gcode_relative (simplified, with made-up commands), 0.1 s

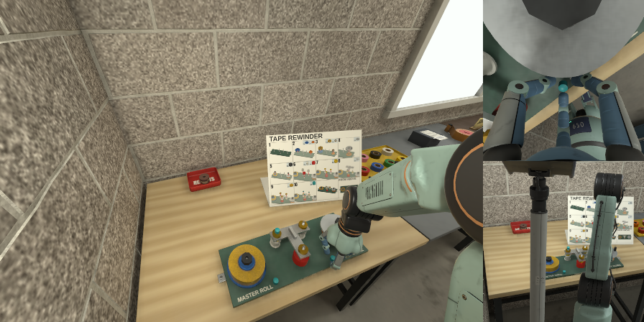R 360 -110 15, -1 0 -100, -86 -51 1, 28, tips 0 -22 147, 19 11 147, -19 11 147. Base. Camera 65 205 619, 81 -5 -58, -6 -100 0

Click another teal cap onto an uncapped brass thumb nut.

G91 G1 X0.0 Y0.0 Z0.0 A0.0 B0.0 C0.0 S22.4
M100 (thumb) 0.0 4.8 -0.4
M100 (index) -4.0 -2.1 0.1
M100 (middle) 5.2 -3.1 0.0
